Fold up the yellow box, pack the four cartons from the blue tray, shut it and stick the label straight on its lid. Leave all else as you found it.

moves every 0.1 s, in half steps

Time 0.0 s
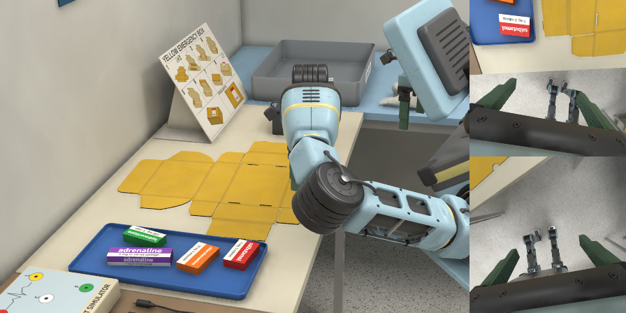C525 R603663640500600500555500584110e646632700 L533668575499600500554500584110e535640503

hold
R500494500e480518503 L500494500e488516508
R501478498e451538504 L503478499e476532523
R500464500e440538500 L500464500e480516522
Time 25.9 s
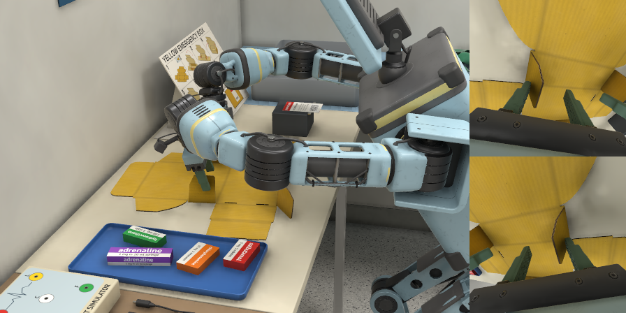C525 R483699678512595472521525594062e542651735 L475699636521595523512474596061e512651563

R505504526514496486500 L497504475482504491500
R505506526514496486478 L494504476480504492478
R502508522515496484500 L496508479480506490500
R502508518516494481480 L495510481478506489470
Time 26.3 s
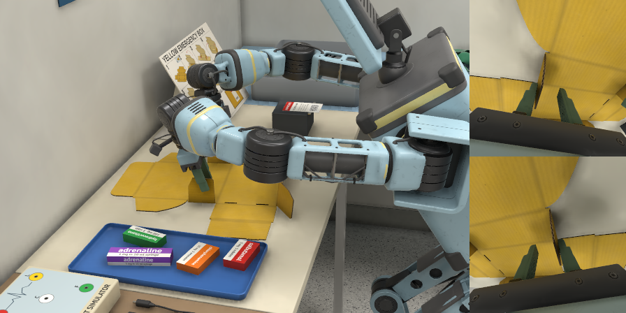C525 R484700684523596482520513597036e539650729 L474699631528596509514487598036e511650570

R502510518518494481500 L495510481477506487500
R500510515516494483500 L495508485479506487500
R500506511511496489500 L499506491488504493500
hold
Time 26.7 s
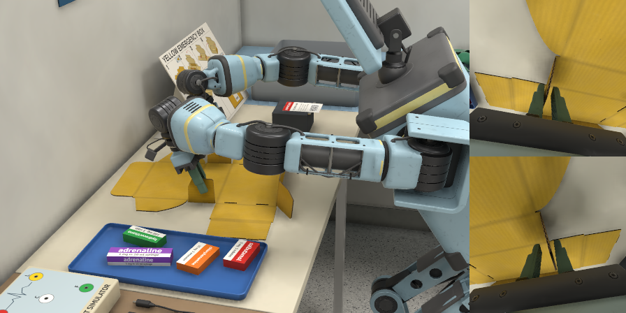C525 R484701686535593493517501598024e536651720 L473701628536593495517499599014e512651580

hold
R500498500500500500500 L500500500499500502486
hold
R500500500
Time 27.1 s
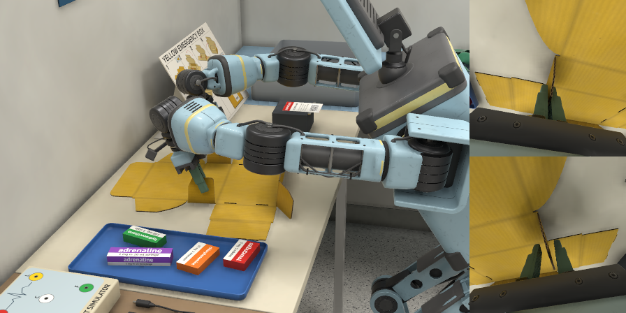C525 R484701687535593494517500599024e536651720 L474701627535593494517500599003e512651579

hold
hold
hold
R509502499 L504498500503500514500
R520502497 L512494498505498530500
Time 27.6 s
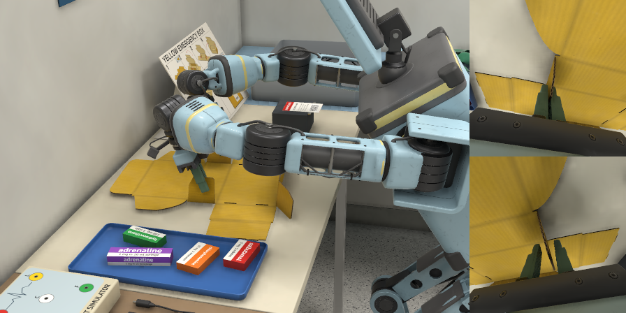C525 R485701687535593494517500599024e536651721 L474701627532595495517500598002e512650576

R524500499 L516494498507498537500
R523500501 L515496500507500537500e509468435
R521502502499500502500e512490529 L514498501506500539500
R523502501 L514498503506500539500
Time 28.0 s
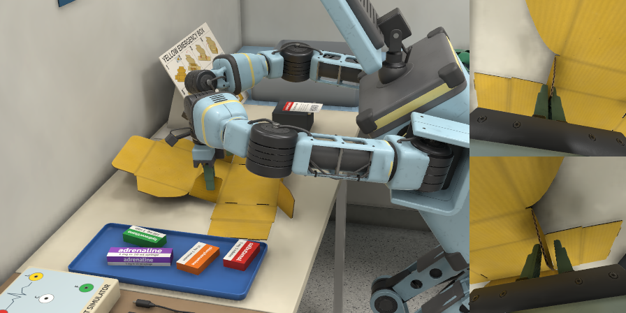C525 R490702687535594494517500599024e538650727 L477700627504600499517500599002e513643561

R523500501 L514500503506500539500
R521500502 L514502503506500539500
R521502502500500500500 L514504501506500539500
R521502502 L513506501507500537500
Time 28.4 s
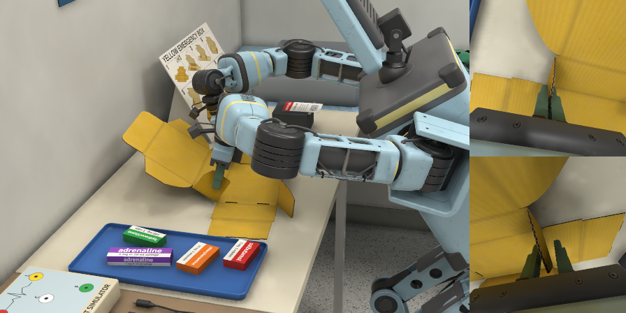C525 R495702687534594494517500599024e541649732 L481699628472596505517500599002e516640552

R517502500 L510506502506500528500
R512500498500500500489 L508506501504500521500
L504506500504500512500
R503500499 L500506500502500505500
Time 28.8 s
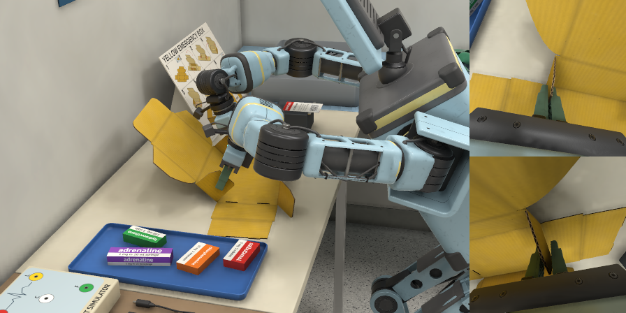C525 R497702687534594494517500599013e542649734 L483699628459591508517500598002e517639549

hold
hold
R499502502500500500487
hold
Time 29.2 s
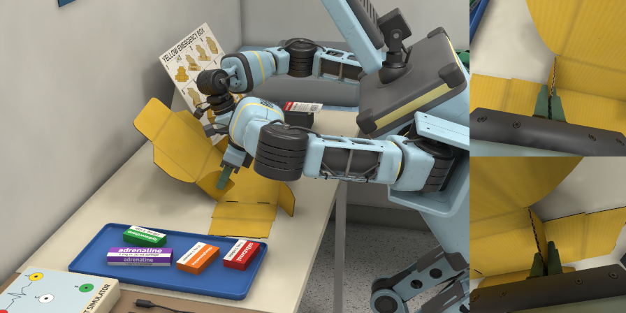C525 R498702686534594494517501599003e542649735 L483699628459591509518499598002e517639549

L497506497497498501500
hold
hold
hold
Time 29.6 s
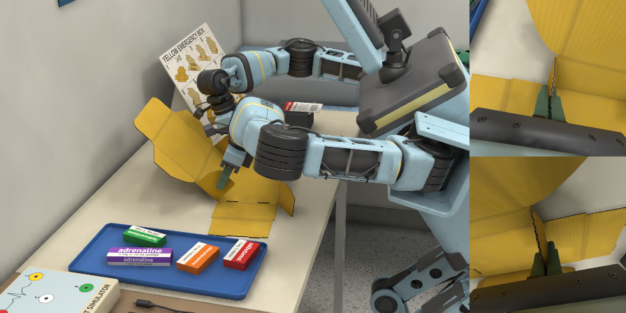C525 R498702686534594494516501599003e542649735 L483699628459591508518499598002e517639549

L498506495497498501514
hold
R499502502 L496502499
hold
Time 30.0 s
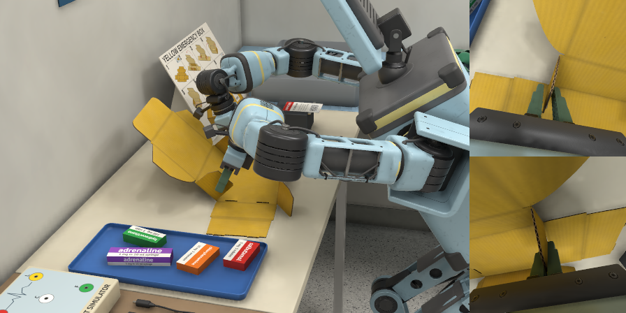C525 R498702687535594494517500599002e542649735 L482700628458591507517500598016e517639549

R500504500502500505500 L519504495500498496500
R503504499504500512500 L557512486499498487500
R504506500504498517500 L584518478497500481500e507496481
R504506500503498519500 L592520474496500479500
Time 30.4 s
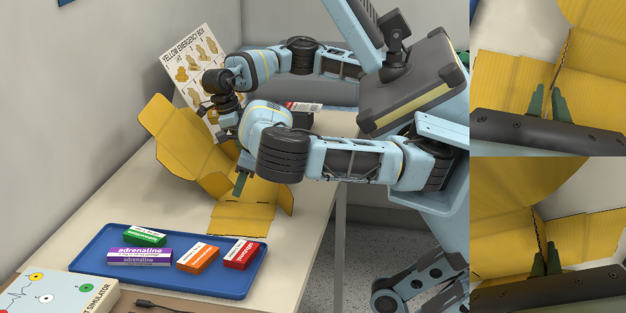C525 R498702686527596496517500599002e543648737 L496703624467594506517500599016e518639546

R504508500503498520500 L585516459498500478493
R506510500505500526500 L572510432500500472500
R507512499507500531500 L562508410503502471489
R507514499506500533500 L558508403506502470500e557524394
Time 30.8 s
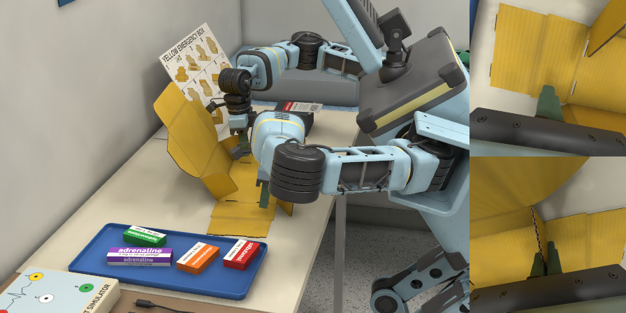C525 R499704686507600499517500599002e547646743 L511705609486599507517495598000e524642532

R506514500506500533500 L567508413503502471500e559520407
R506514500505500532500 L582508434502500473500e552518430
R506514500505500530500 L593510472499500476500e523510468
R504514500505500530500 L596508519497500480500e486494520
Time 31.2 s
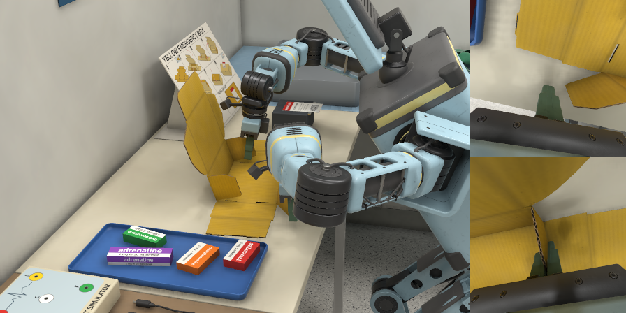C525 R501707686483598503517500599002e551645749 L530707599505600509516491598000e534646517

R504516501505500532500 L573506559498500484500e453486563
R502516501505500532500 L537504586e439482594
R500518500504500523500 L495502578e450490581
R501524498 L460500540499500502500e476500538
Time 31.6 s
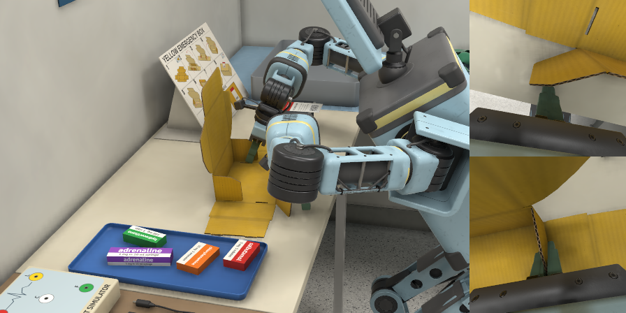C525 R501709686464593506517500599003e554645751 L535708614510599507515491598000e523643533

R501526498 L439500497502500505500e504506491
R501528498 L431502468503500510500e520510461
R501528498500498500500 L424502463503500514500e523510459
L417500482502500516500e511502483
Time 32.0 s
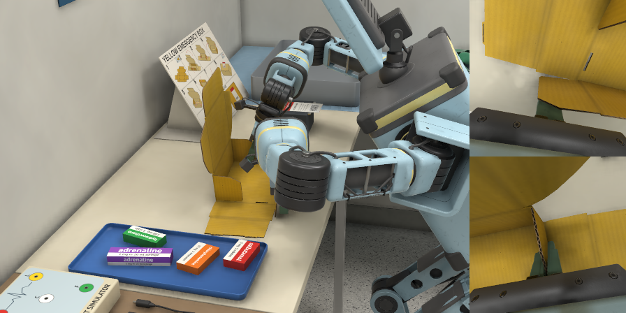C525 R501709686463593506517500599003e554645752 L522708609503600509516491598000e526644528

Re498504499 L415500513502500516500
L422500544501500513500
L442500570501500509500
L470500587
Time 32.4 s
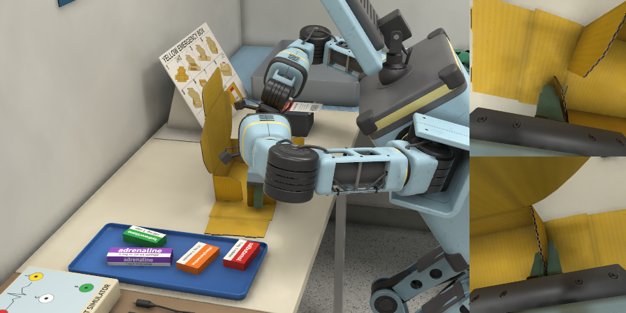C525 R501709686463593506517500599003e554644751 L506708619494599510517492598000e521644536

L503500590500500496500e466490585
L535500581498500488500e473492578
L547502560499500487500e483496560
L543502532500500489500
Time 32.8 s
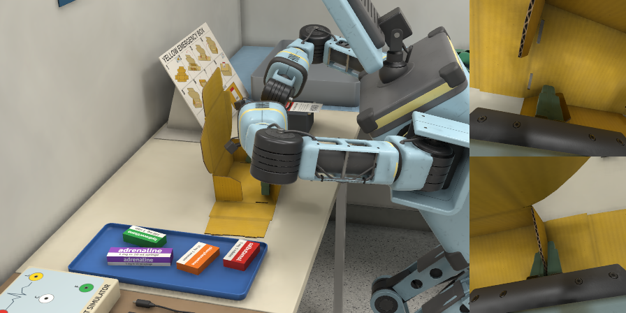C525 R501709686463593506516500599003e554644751 L512708633500600508516492598000e515643553

L526500515500500494500
L511500504
L484500487501500503500
L449500460502500512500
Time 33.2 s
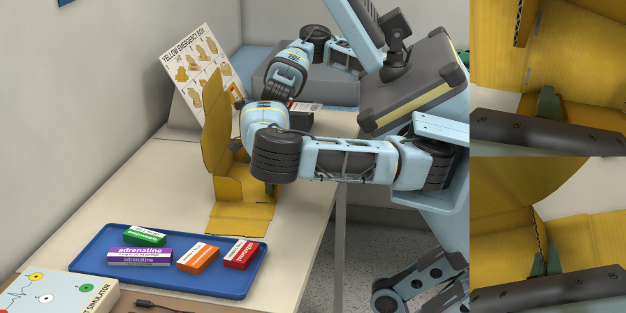C525 R501709686463593506516500599003e554644751 L513707633500600509516491598000e515643553

L440502435503500514510
L461500415503500510506
L491496408501500503516e538502410
R501528498500500500500 L519492409499500493500e542500416
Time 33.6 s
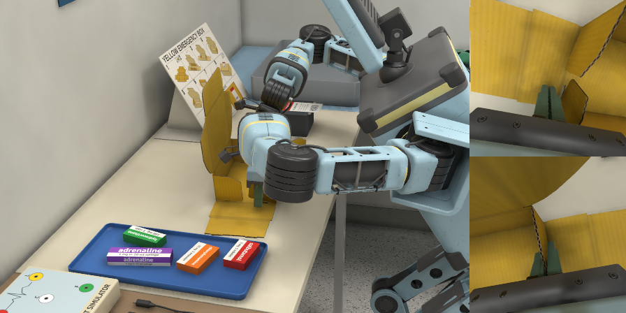C525 R501709686463593506516500599003e554644751 L507707615495599511517490598009e521644537

Re497520501 L524490408498500488537e547502420
L508492409497500490500e550508423
L487494409499500493530e552510428
L467496409
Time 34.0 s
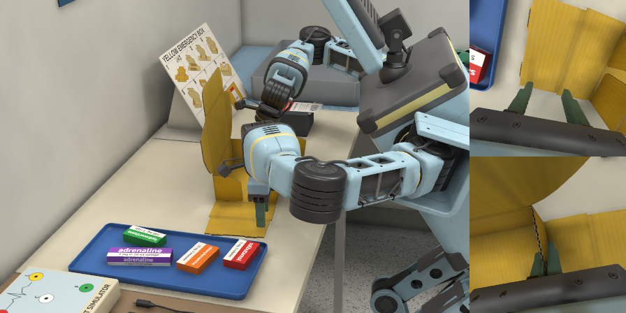C525 R501709686463593506517500599003e554645751 L508705595501599510516490598059e532646520

L467498431
L483502467
L493502495
hold
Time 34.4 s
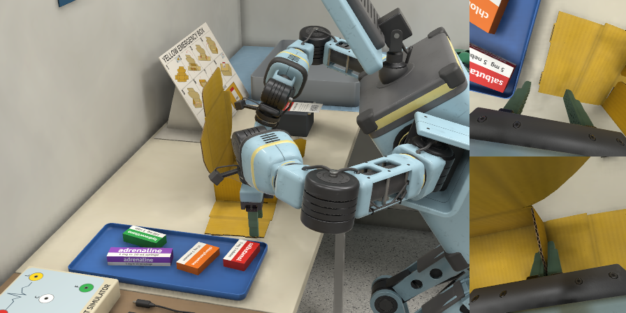C525 R501709686463593506517500599002e554645751 L505705589502600510516490598060e537647514

hold
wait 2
L496502500
hold
hold
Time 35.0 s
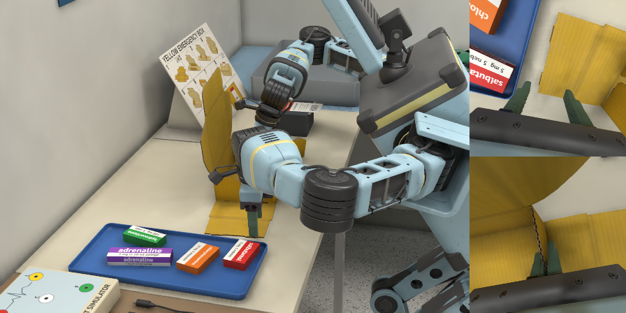C525 R501709686463593506517500599002e554645751 L505705589502600509516490598060e536647514

hold
L491516505500502500500
L486532509500504500500
L488534508500504500500
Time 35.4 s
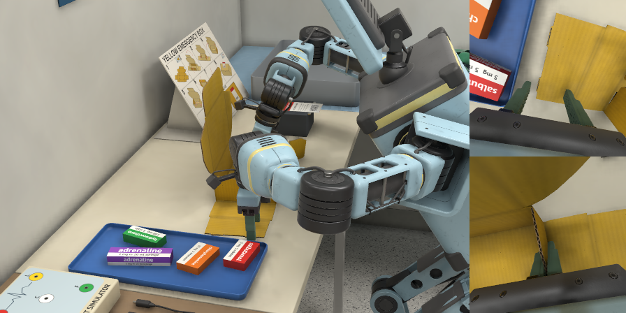C525 R501709686463593506517500599002e554645751 L503708590502600509517490598060e535649516

L494524509
L501514513
L502514522
L502512527
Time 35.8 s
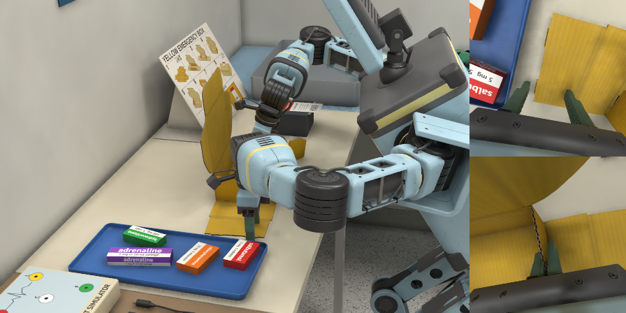C525 R501709686463593507517500599002e554645751 L503710591501600507518493598063e533649518

L502508527507502499500
L503502520510502497500
L501492513514500497496
L501470513523500496500e522496478
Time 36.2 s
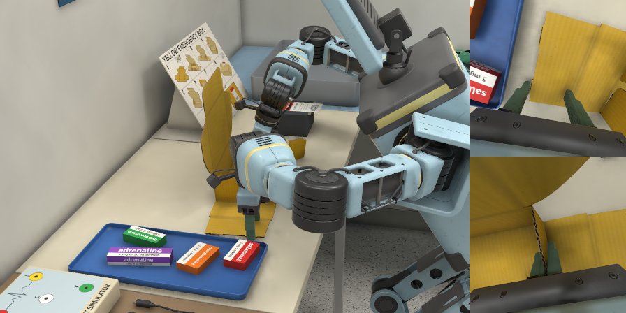C525 R501709686463593507517500599002e554645751 L503709593502599511518489598061e533649518

L502450518530502495500
L503444525537502493500
L504444534542500493483
L506450545543500495500
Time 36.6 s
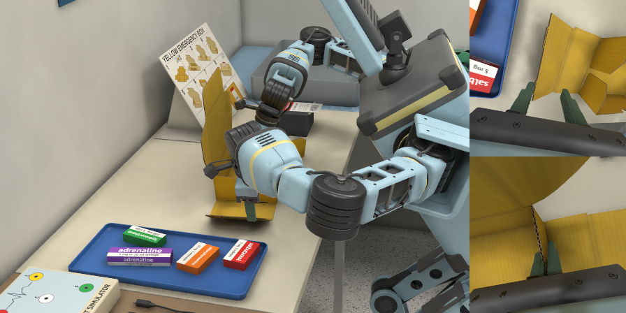C525 R501709686463593507517499599003e554645752 L504696595506594534517465592047e539649512

L508462561542502497486
L510484566540502501500
L510506566537502504491e505516493
L510528562529502509500
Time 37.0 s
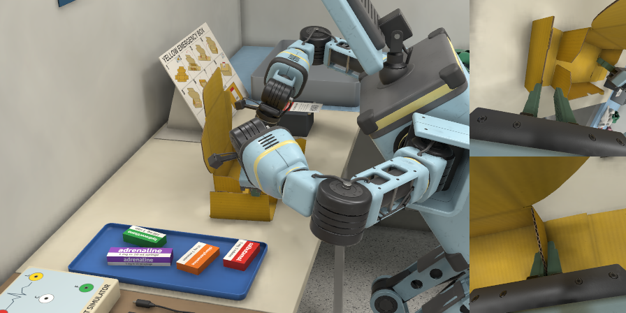C525 R501709686463593507517500599003e554645751 L506690608504582557519444580026e541651510

L507542552521502513503
L503530529516502515500
L499516502507500516500
L494508476490498513500
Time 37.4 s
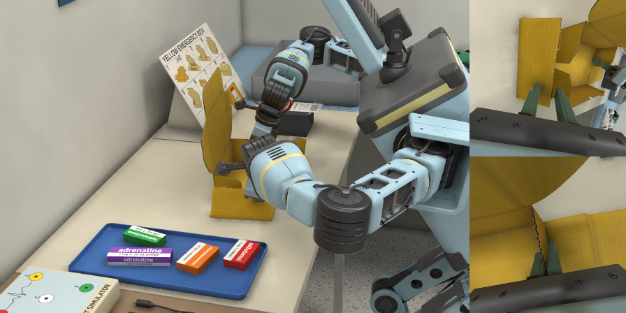C525 R501709686463593507517500599003e554645751 L507696612496578562526441576027e542654509

L491506458477496510500
L485514440468492509500
L483520435467492506500
L487514456480496503500
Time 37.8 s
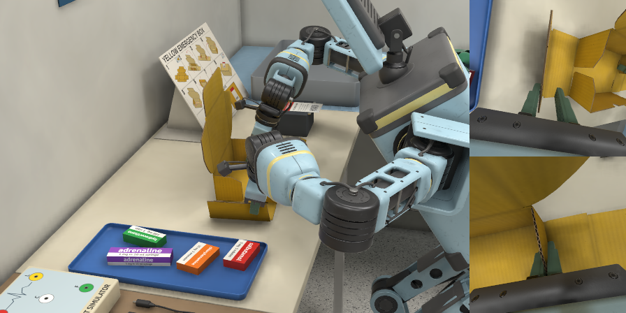C525 R501709686463593507517500599003e554645751 L505699601489588546526458587027e544652507

L493506484491498501500
hold
L497502501500500500493
hold
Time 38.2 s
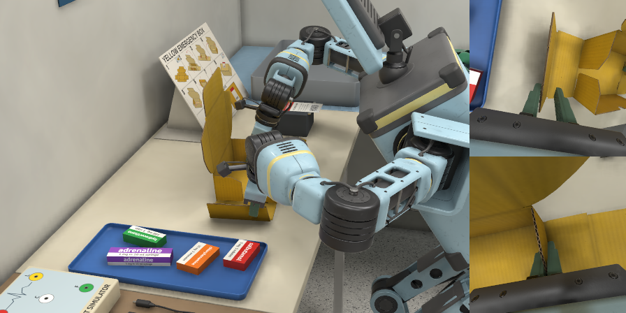C525 R501709686463593507517500599003e554645751 L504699599488590542525462589025e544652507

hold
hold
L498502499500500500480
hold
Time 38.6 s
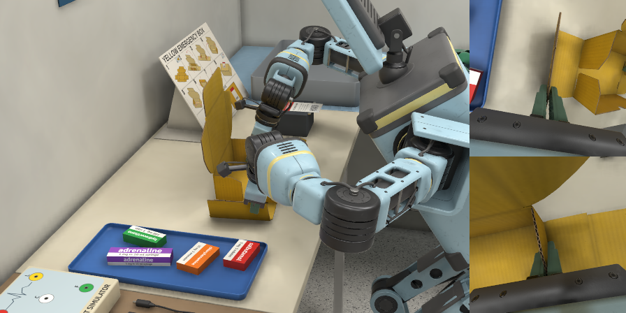C525 R501709686463593507517500599003e554645751 L505699599488590543525461589005e544652507

hold
L496502499
hold
hold
L500482506484500502500e478468523
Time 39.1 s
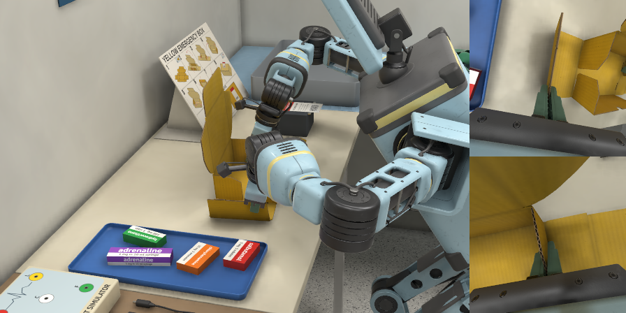C525 R501709686463593507517500599003e554645751 L505699599488590543524461589004e544652507

L502460518467496506500e454446546
L505448532462496509500
L505448541465496507500
L508450550467496508500
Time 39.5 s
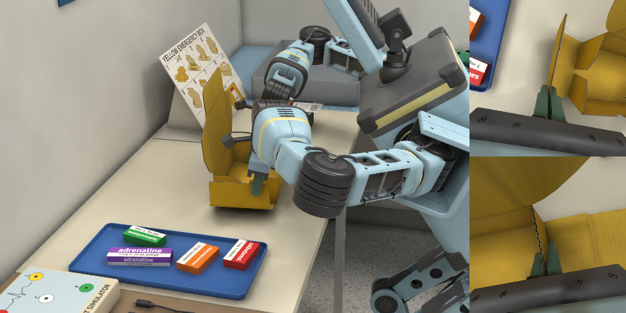C525 R501709686463593506517500599002e554645751 L505689604483597517520487597003e533639521

L509456558469496507500
L511466565469494507500e460434616
L512478567469492507500e468440623
L510490566472492506500e477454618
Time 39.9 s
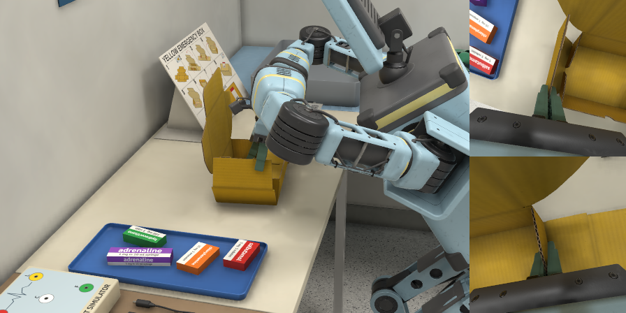C525 R501709686463593507516500599002e554645751 L508680616478597489516515598003e524625546

L509500559479494504510
L504506538492496503507
hold
L497504501504498501500
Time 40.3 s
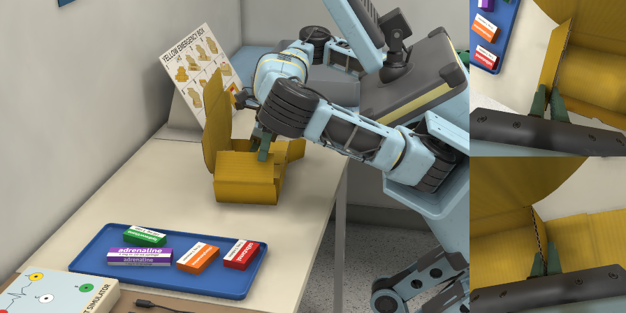C525 R501709686463593506516500599002e554645751 L509680624475594478513526596011e522621560

L493498497504500500511
L478482474517502496500
L462466448531506493511
L461472441530506495500
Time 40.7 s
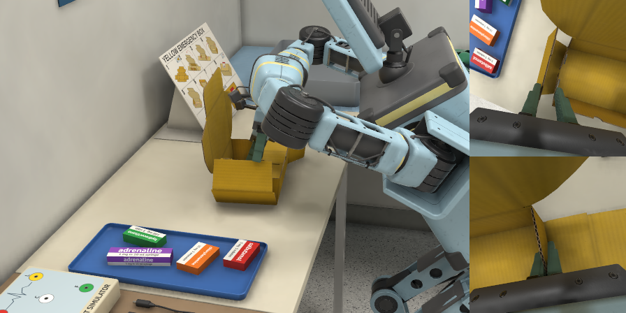C525 R501709686463593506516500599002e554645751 L505676619477597490515514598027e524623548

L467488448523506496505
L470496456519504497500e524526428
L470496456519504497504e526526435
L472502457519504497500e527530438
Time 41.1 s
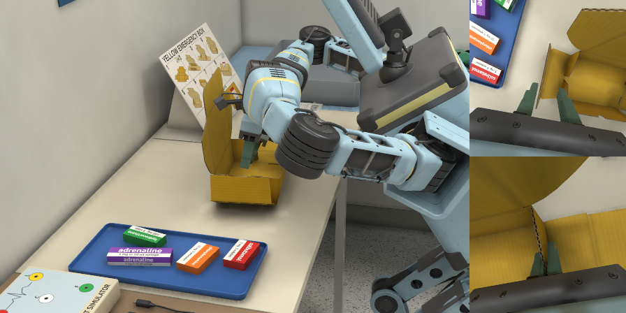C525 R501709686463593506516500599002e554645751 L499674608480598506519498598036e529630531

L471512454519504497504
L471514454519504497500
L469518453519504495508
L464536451526506493500
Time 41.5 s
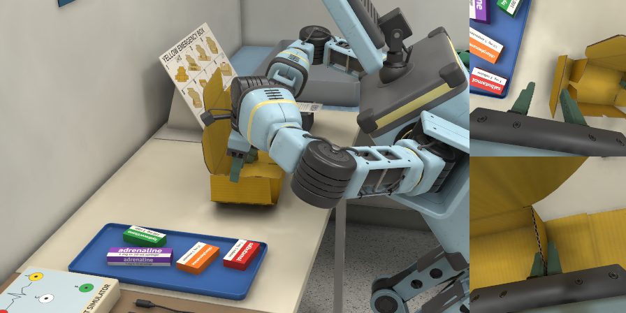C525 R501709686463593506516500599002e554645751 L493676598483596521522483596048e535638519

L456554453533506494506
L456566476537506493500
L465568512537508493504e512544481
L482558545537508493500
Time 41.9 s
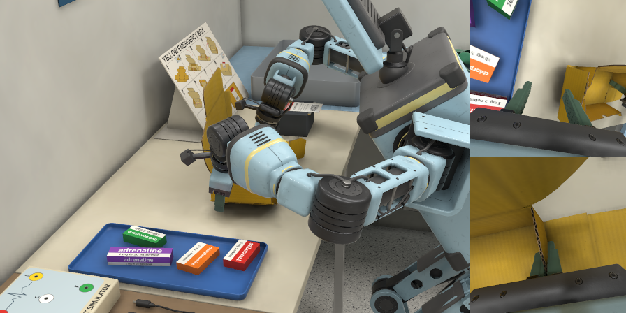C525 R501709686463593506516500599002e554645751 L486690593490588546526458587058e540650510

L500542565535506494500
L509524575526504495500
L511508580516504498500
L513496581509502499500e468496530
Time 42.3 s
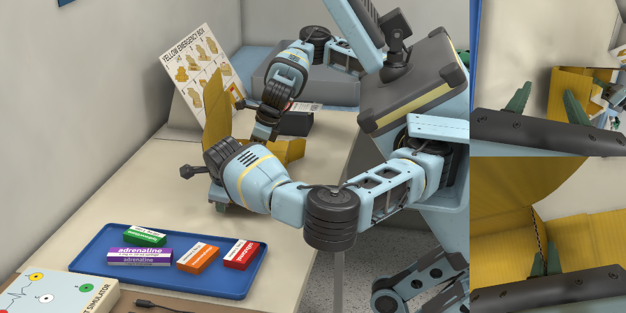C525 R501709686463593506516500599002e554645751 L487695608495578563527441576058e536655513

L515490577503500499497e466482538
L513488570494500500500
L513490565487498501500
L518496563481496503503
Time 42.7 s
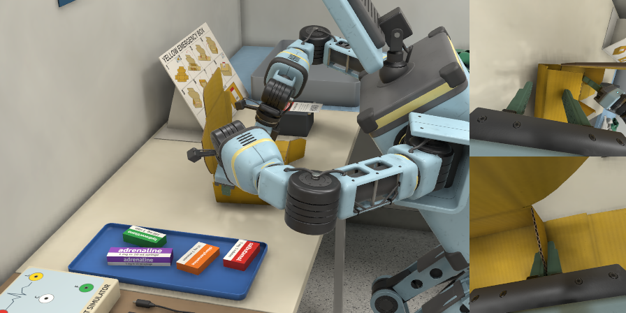C525 R501709686463593506516500599002e554645751 L490692623494580560527443578055e529651522

L523502556474496505500
L515510543470494505500
L505518526465492506500
L497526512466492510500
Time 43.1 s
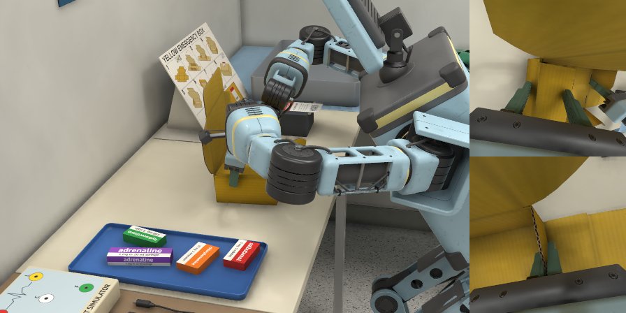C525 R501709686463593506516500599002e554645751 L494693632489589545525459588058e521643536

L494532504466492515491e484464556
L492536499467492517500
L489538496468490520479
L487540495474490522500
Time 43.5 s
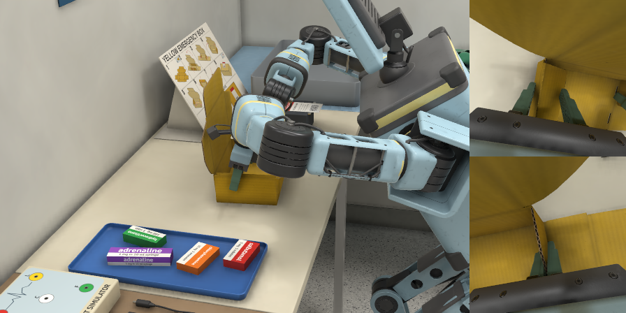C525 R501709686463593506516500599002e554645751 L492700631474595516521489597038e519636548

L486538497482492523490
L484534487492496525490
L483528484501500524490
L486520481505500515473
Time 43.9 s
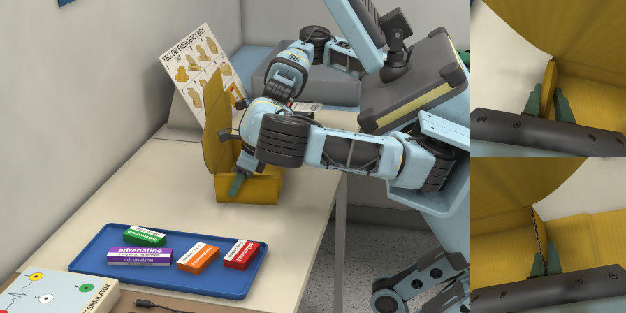C525 R501709686463593506517500599002e554645751 L490704629456590508519500598021e518634551

L491512486
L492508493
L494508493500500500500
hold
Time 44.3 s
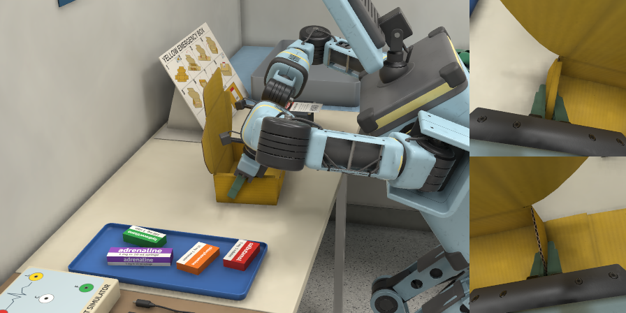C525 R501709686463593506517500599002e554645751 L490705628454588509519500598009e518635550

hold
hold
hold
R499516502500500500514 L494512493
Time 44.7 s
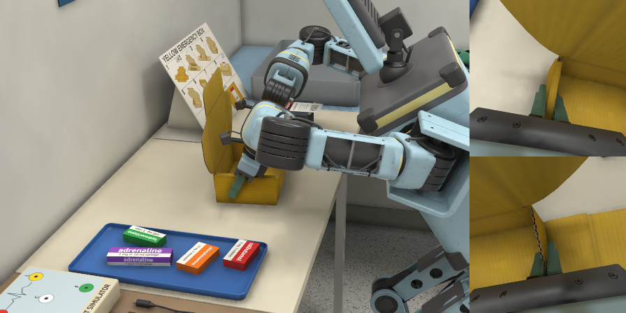C525 R501709686463593506517500599002e554645751 L490705628454588508519501598008e518635550

R508504501499500497500 L494516493
R545486505499502487500 L494524493
R584470510496504477493 L494528493
R595476531493502474500 L494530493
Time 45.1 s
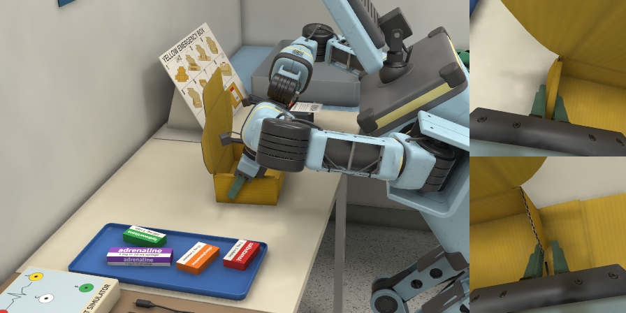C525 R508706686468595505517500598016e557643754 L490705628454588509519500598009e518635549

R592496556490500472489e574504568
R586508571485498473500e593516576
R587510569485498473500e596522568 L495530496e497506507
R596510547489500474500 Le497506503
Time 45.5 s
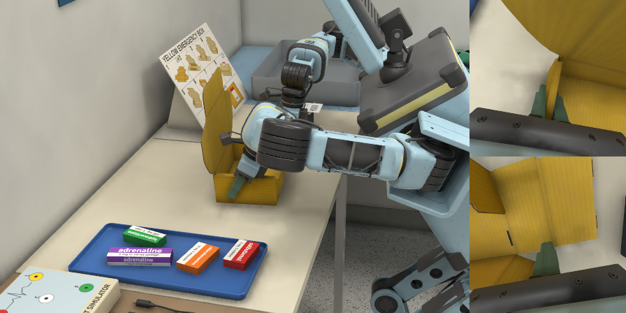C525 R529705698487599496518506598000e575646769 L490705628453588509519500598009e518635549

R601510517493500475500
R589510471494500476500
R568508432496500479500
R524506413e420480453
